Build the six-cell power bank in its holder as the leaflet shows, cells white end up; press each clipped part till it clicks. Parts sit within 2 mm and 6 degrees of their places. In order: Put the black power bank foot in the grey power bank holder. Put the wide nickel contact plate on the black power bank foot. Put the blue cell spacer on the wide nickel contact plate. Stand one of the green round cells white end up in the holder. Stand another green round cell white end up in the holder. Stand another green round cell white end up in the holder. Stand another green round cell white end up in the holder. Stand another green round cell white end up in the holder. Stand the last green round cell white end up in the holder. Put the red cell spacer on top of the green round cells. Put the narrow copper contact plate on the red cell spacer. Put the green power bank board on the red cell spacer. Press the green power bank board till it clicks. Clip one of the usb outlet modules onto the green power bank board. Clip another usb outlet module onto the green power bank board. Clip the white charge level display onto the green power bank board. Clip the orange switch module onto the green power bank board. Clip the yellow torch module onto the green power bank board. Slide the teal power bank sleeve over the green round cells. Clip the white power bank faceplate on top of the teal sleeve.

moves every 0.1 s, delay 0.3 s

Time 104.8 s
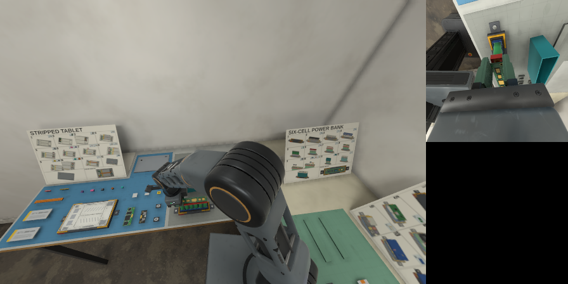C543 R466656317507600499488502599022e515552280

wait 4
R500500500
R500502500
R500504500
hold
R500501500
hold
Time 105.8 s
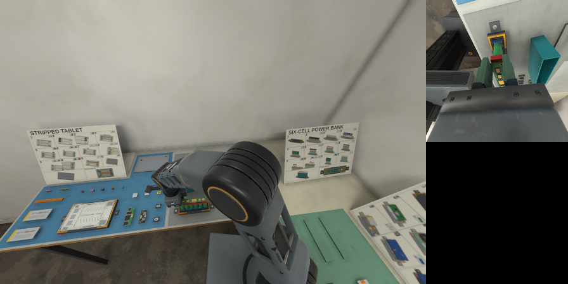C543 R466657317507600499487502599022e514552280

hold
R500500500500500500507
hold
hold
hold
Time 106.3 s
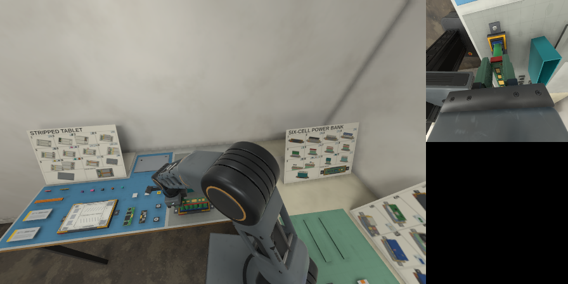C543 R466657317507600499487502599022e514552280

hold
hold
R500498500
R500495500500500502500
R506494501501500503500
R518497502501500504500
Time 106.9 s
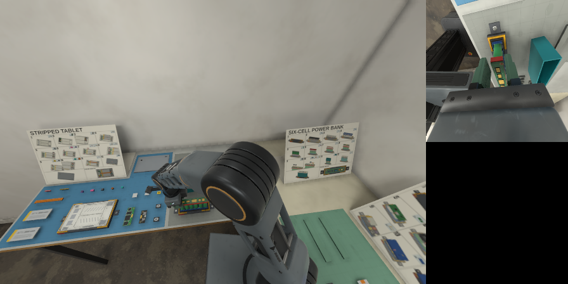C543 R466657317507600499487502599029e514552280

R527499503501500504500
R530500503501500504500
R523500503
R511500501500500501500
hold
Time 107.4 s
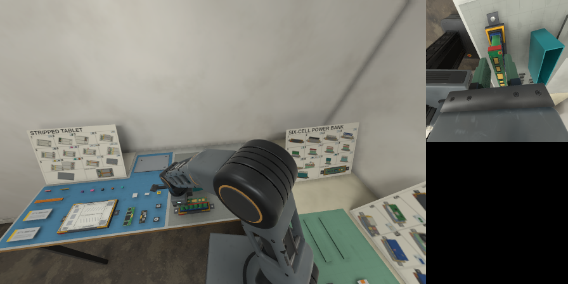C543 R476655318500600500487500599029e522548278

hold
R500500500
hold
hold
R501500500500500500477
hold
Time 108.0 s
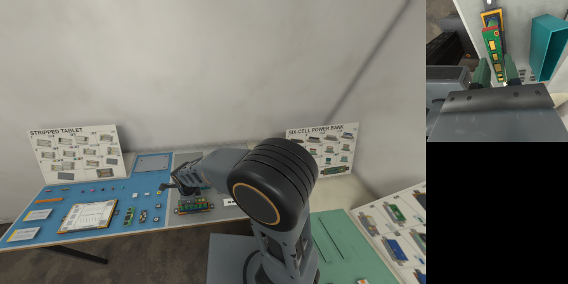C543 R478655318499600500487499599029e524547277

R500500500
hold
hold
hold
hold
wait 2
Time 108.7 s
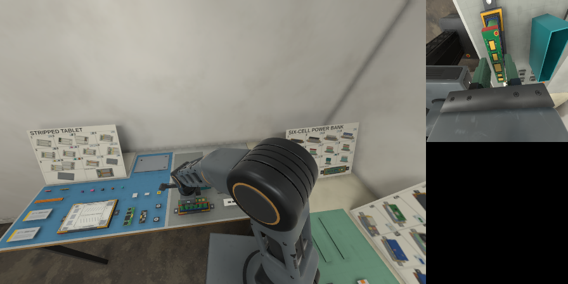C543 R478656318499600500487499599017e524547277

hold
R500501500
R500503500
R500505500
R501506500
R501507500
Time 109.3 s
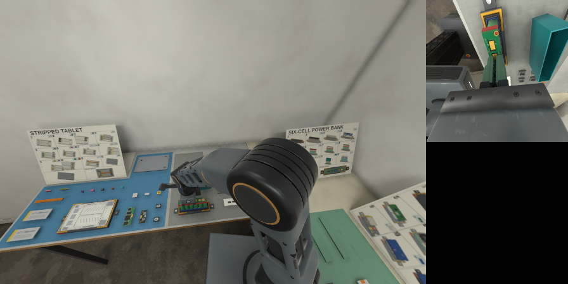C543 R478656318499600500487499599003e524548278

R501509500
R501509500
hold
R501507500
R501502500
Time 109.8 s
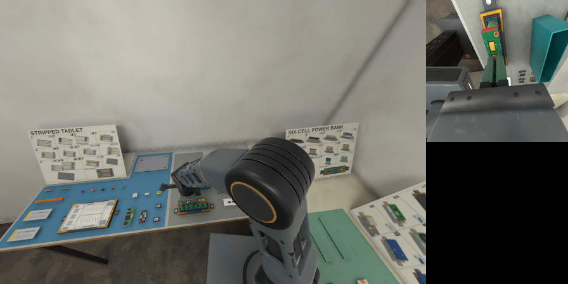C543 R478657319499600501487499599003e523548278

R500498500
R500494500
R500493500
hold
R500499500
hold
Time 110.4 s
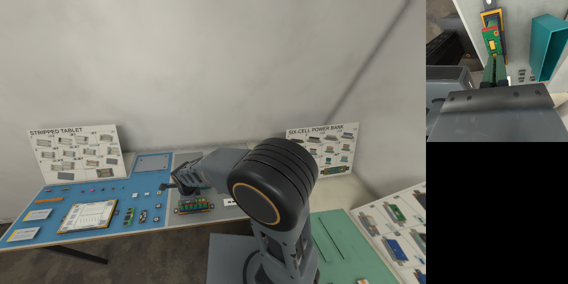C543 R478655318499600500487499599003e524547277

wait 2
R499498505500498500516
R498496512500495500500
R497494522500491500500
R495493531500487500500
R493495538500484500500
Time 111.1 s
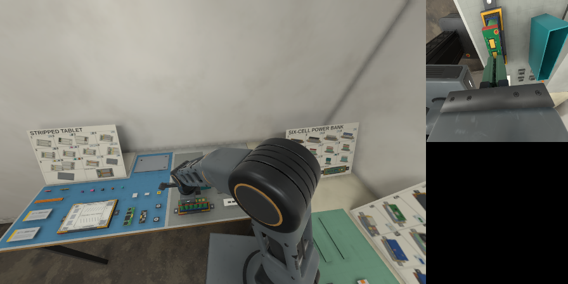C543 R478654320499600501485499599003e524547278

R492498542500483500500
R492502543500483500500
R492505544500482500500
R492511544501482500500
R492516543501482500500
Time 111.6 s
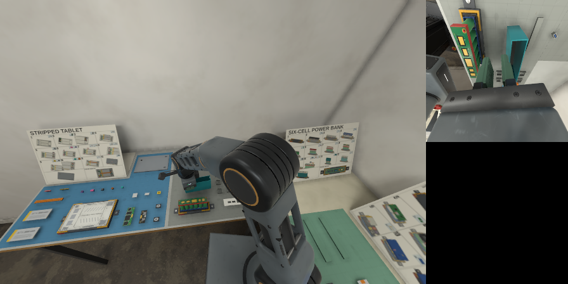C543 R475651338499600500460500592019e520553288

R493522543500482500500
R493527542500483500500
R493530536501485500500
R494528529501487501500
R496521520501491501500
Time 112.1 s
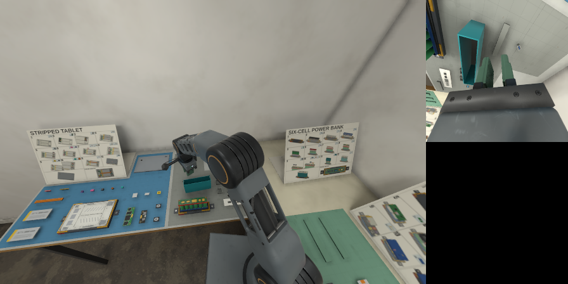C543 R471659361500600500432500574019e512568305

R498514512501495500500
R499507505
hold
hold
hold
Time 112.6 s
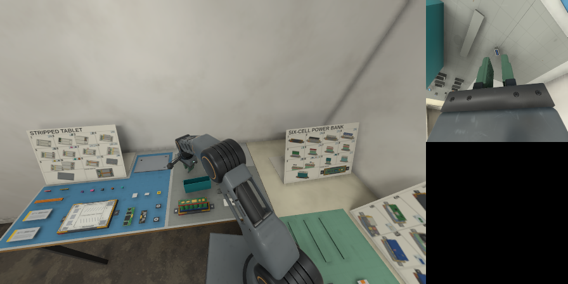C543 R468671373500600500420500560019e509579312

hold
R500502500500499500500
R501505501500497500500
R501510501500497500500
R501512501500497500500
R500510500
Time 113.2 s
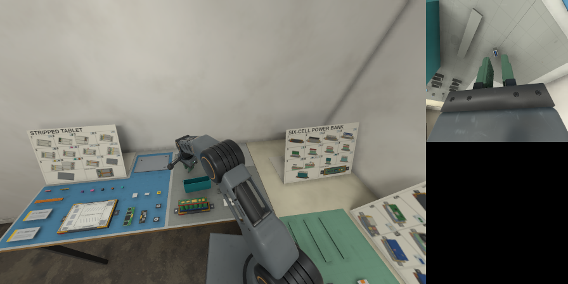C543 R468672373500600501419499559019e509580312

R500507500
R500506500
R500505500
hold
hold
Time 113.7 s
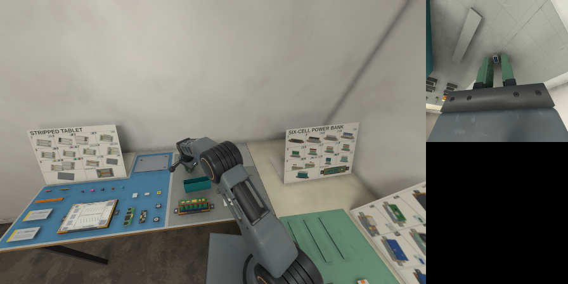C543 R468677373500600501418499557019e509582314

R500500500500500500481
hold
hold
hold
hold
hold
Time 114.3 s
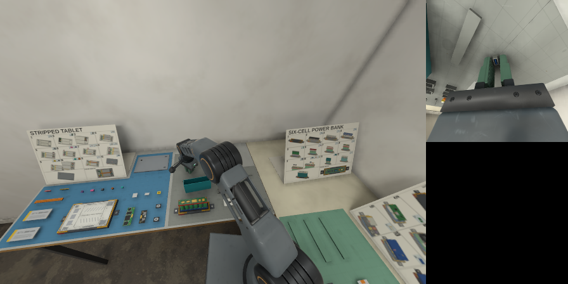C543 R468677373500600501418499557007e508583314

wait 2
R500494500
R500487498500501500500
R501478490500504500500
R501472481500508500500
R502467472500512500500
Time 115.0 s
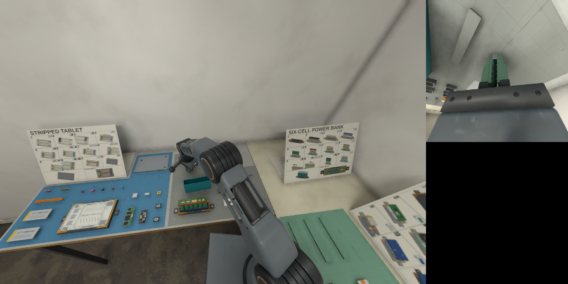C543 R468674373500600501418499558006e509581313

R503467465499515500500
R503469461499517500500
R503472460499517500500
R503477460499517500500
R503481460499518500500
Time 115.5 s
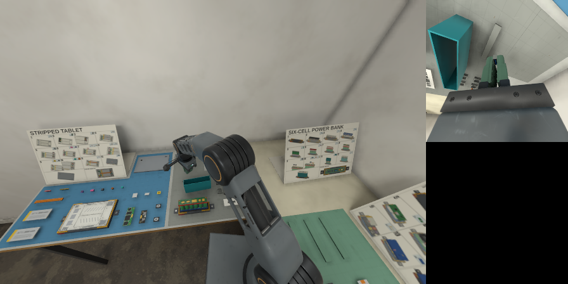C543 R470657356499600501435499576006e513564301

R503484459500518499500
R503488460500517499500
R503493460499517500500
R503498460499517500500
R502504463499516500500
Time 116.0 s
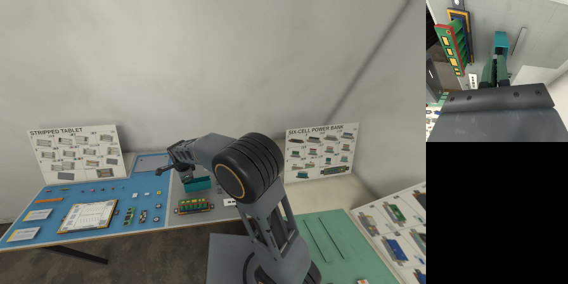C543 R472649335500600501462499593006e519552286

R502509468500514500500
R502510478500510500500
R501507487500506500500
R500504494
hold
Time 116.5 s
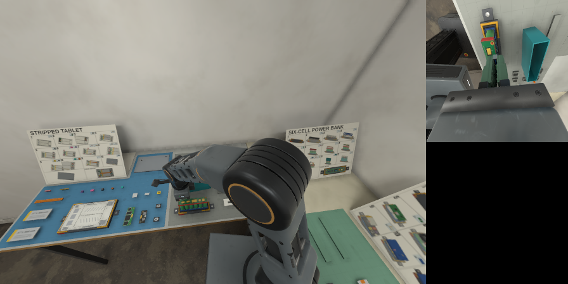C543 R473652319500600501485499599006e522548277

hold
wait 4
R500504500
R500508500
R500509500
R500507501
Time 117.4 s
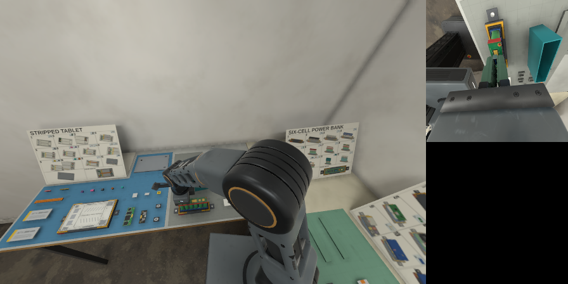C543 R473653317500600500487499599006e522548277

R500506500
R500505500
R501507499
R501509499
hold
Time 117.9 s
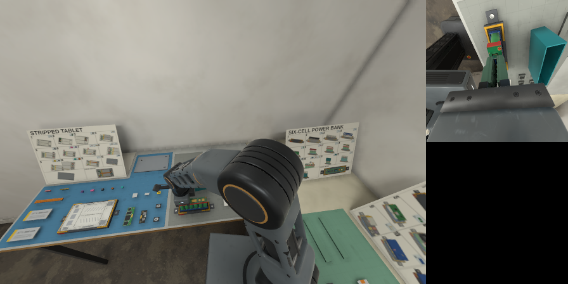C543 R472656318499600501487499599006e520549278

hold
R501503500
R500499500
R500498500
hold
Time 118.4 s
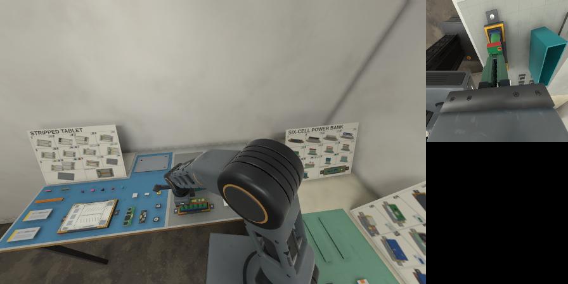C543 R472656318499600501487499599006e520549278

hold
hold
R500499500500500500510
R500500500500500500509
R500500500
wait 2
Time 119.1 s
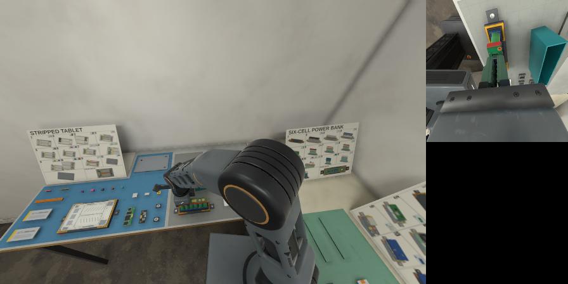C543 R473656317500600500487499599006e521549278

hold
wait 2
R500494500
R502489501500500500504
R510489505
R521492511
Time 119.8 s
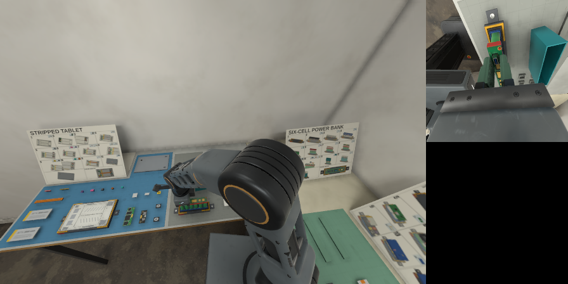C543 R473654317500600500487499599015e521548277

R534497518499499500500
R543501522
R547504524500499500500
R548507525501498500500
R549509526
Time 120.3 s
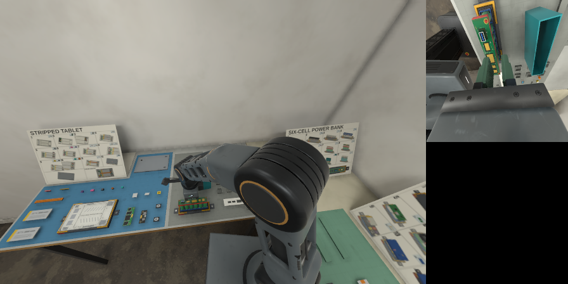C543 R488652326499600500486500599019e528546277

R549510525500498499500
R548511525
R548512525
R547514525501499500500
R548515525501498500500
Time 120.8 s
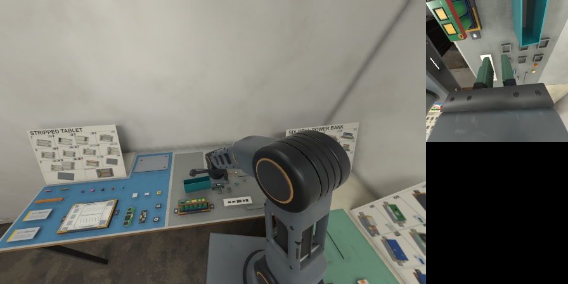C543 R512656338499600500484500599019e535547284

R547517524
R547518524500498499500
R543519523
R538518521
R528515515501499499500
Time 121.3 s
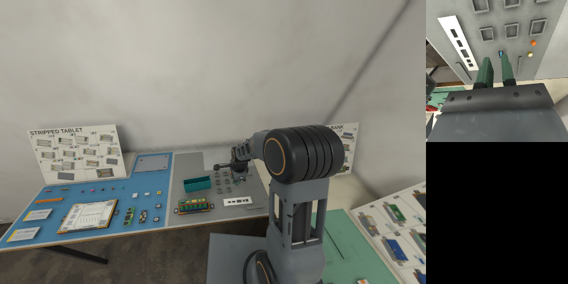C543 R536664351499600500481500598019e543551295

R518510509
R508505504
R502502502
hold
hold
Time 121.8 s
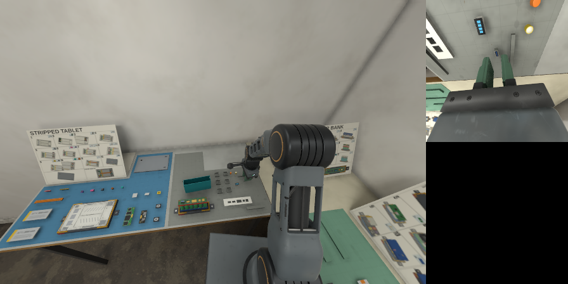C543 R549671358500600501480499598019e548557303

hold
R501502500500498500496
R501505500500496500500
R501509501500496500500
R501512501500497500500
R501511500500498500500
R500508500
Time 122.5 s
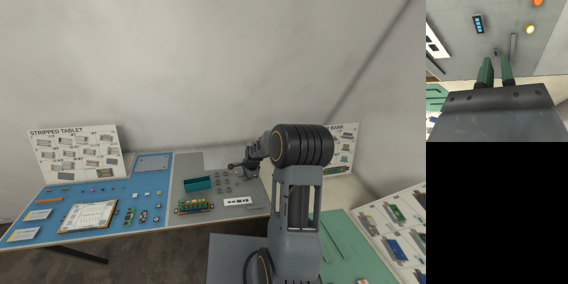C543 R550672358500600501476499597015e548558305

R500506500
R500505500
hold
hold
R500500500500500500485
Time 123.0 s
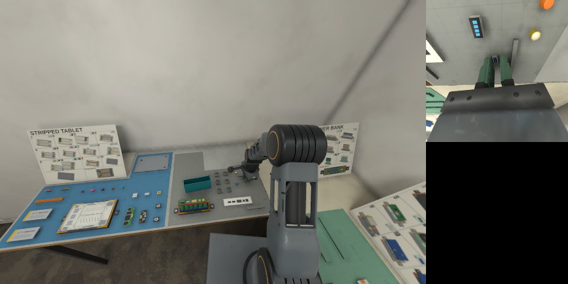C543 R550677358500600501474499597015e549560308

hold
hold
hold
hold
hold
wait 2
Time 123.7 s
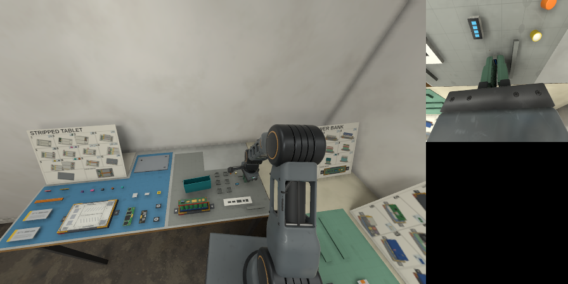C543 R550678358500600501474499597006e549560308

R498493499
R495486497
R484479491500501500500
R472475484500502500500
R461474479500502500500
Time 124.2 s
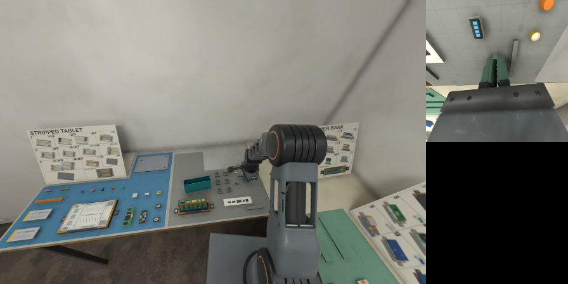C543 R548674357500600501474499597006e548558306

R456476476500502501500
R454480475499502501500
R452481474499503500500
R452483474500503500500
R452484473500503501500
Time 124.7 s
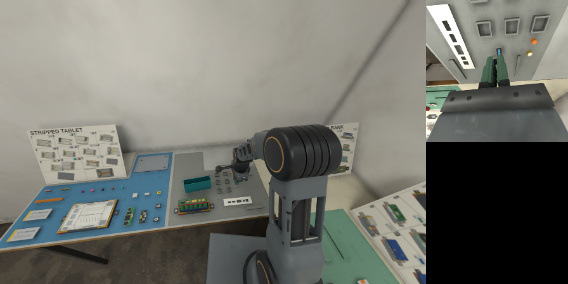C543 R527661345500600501478499598006e540549291

R451486473499503501500
R450487473
R450489473500502500500
R450491473500503501500
R453495475500503501500
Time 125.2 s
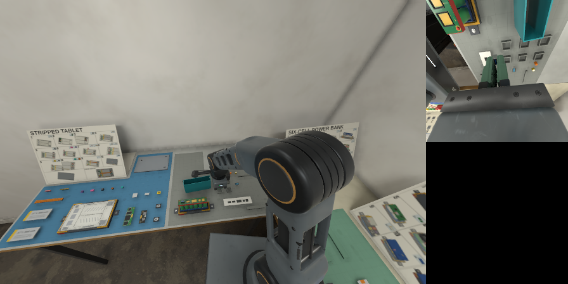C543 R504654332500600501482499598006e534546280

R457498477499502501500
R467501482499502500500
R479504489
R490503495
R497501499500500501500
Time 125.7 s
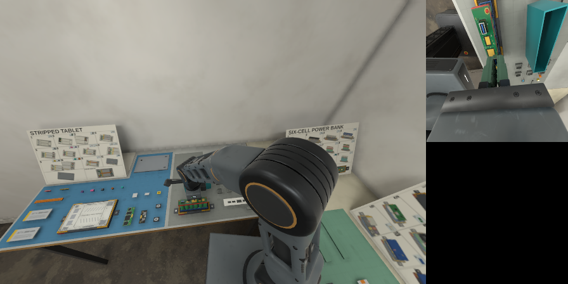C543 R480652319500600501487499599006e527546276

R500500500
hold
hold
hold
hold
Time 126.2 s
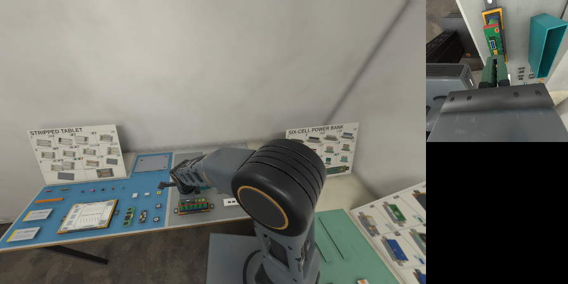C543 R478652318499600501487499599006e525547276

R499504500
R499509500
R500509500
R500506500
R501505500
R500506500
R501508500
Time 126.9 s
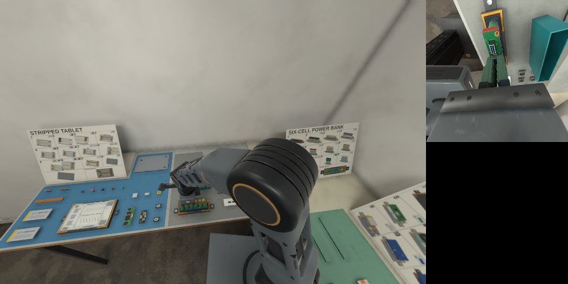C543 R478656318499600501487499599006e524547277

R501509499
R501510500
R501508500
R500504500
R500499500
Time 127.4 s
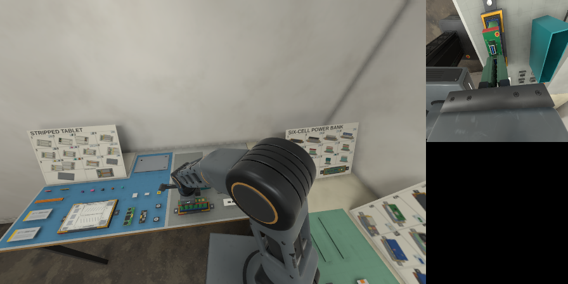C543 R478656318498600501487499599006e523548278

R500498500
hold
hold
hold
R500500500500500500510
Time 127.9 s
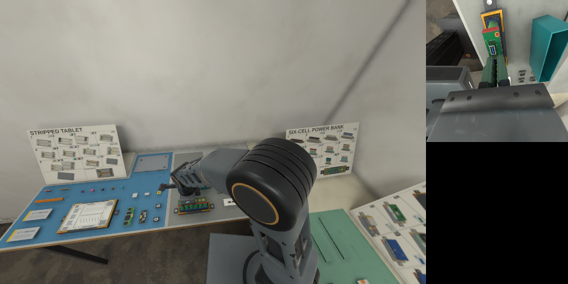C543 R478656318499600501487499599006e524547277

R500500500500500500509
hold
hold
hold
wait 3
R501494500
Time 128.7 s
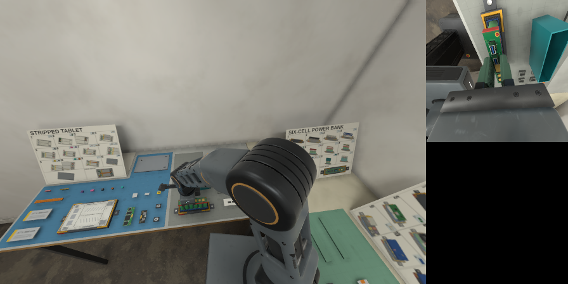C543 R478656318499600501487499599015e524547277

R502488501500500500509
R508486505
R517488509
R529494516500501500500
R539499521
R544506524
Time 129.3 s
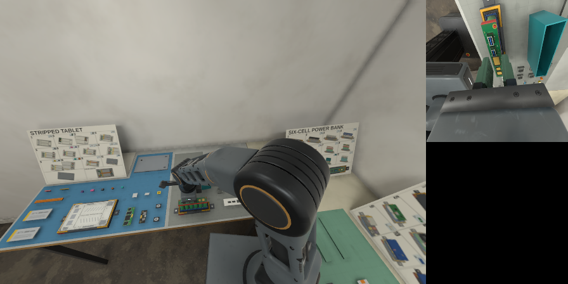C543 R482651320499600501487499599024e528546275

R544510524
R544513524500501499500
R545515524
R544517524
R543518524
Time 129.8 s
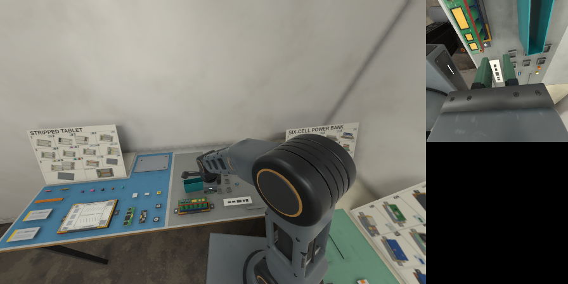C543 R504654332499600500489499599024e534545279

R542520524500501500500
R541521523
R538522521
R533521518
R524517513
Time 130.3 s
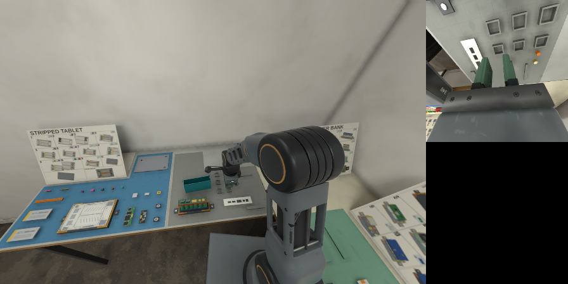C543 R528665346499600500490500599024e539550292

R515511509
R507506504
hold
hold
hold
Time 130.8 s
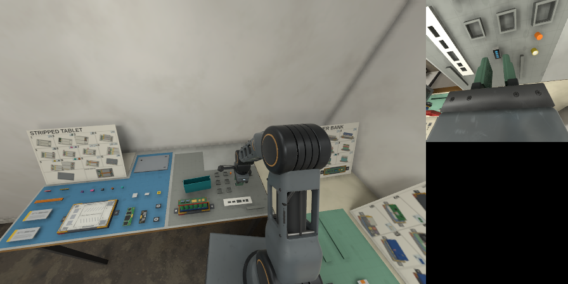C543 R537671351499600500490500599024e543554300

hold
R500502500500499500500
R500506500500498500500
R501510500500497500500
R501511500500497500500
R501510500
R500508500
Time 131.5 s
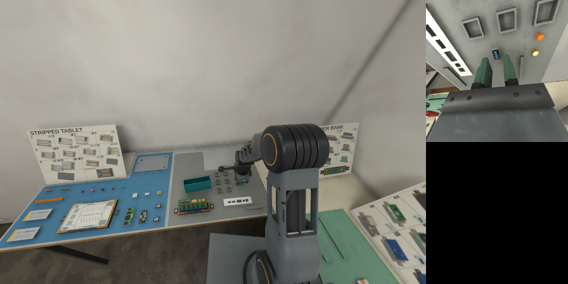C543 R537673351500600500488499599024e543556302

R500506500
R500504500
hold
R500501500
R500500500500500500476
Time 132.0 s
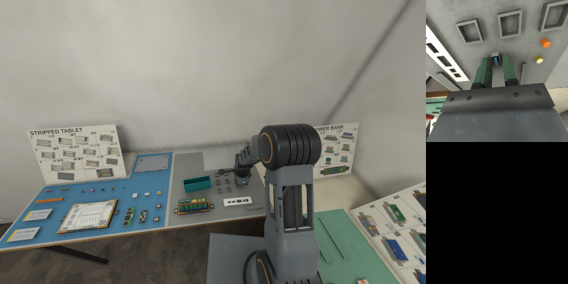C543 R538677351500600500486499599024e542558304

hold
R500500500
hold
hold
hold
hold
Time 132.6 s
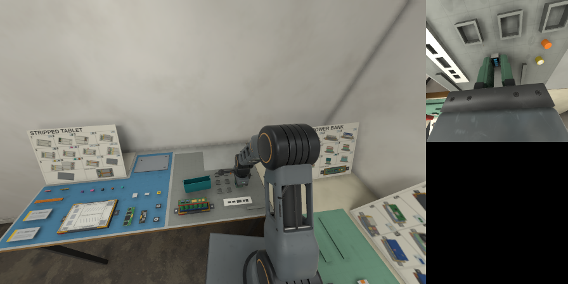C543 R538678351500600501486499599011e542558305

hold
R499494499
R497488498
R488481493
R477475487
R468472481
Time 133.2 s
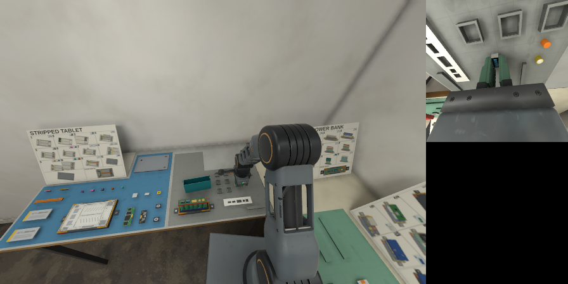C543 R537674351500600501486499599011e542556303

R463473478500501500500
R460475476
R458477475
R457479474
R456481474
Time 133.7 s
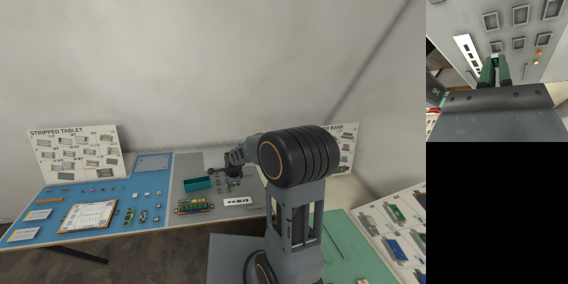C543 R521662341500600501487499599011e537548288

R456485474
R456488474499501501500
R457493475
R461498477
R470501483
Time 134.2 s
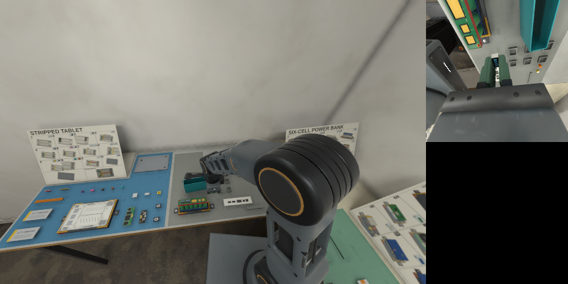C543 R495652326500600501487499599011e533545276

R482503490
R492502495
R497501498
hold
hold
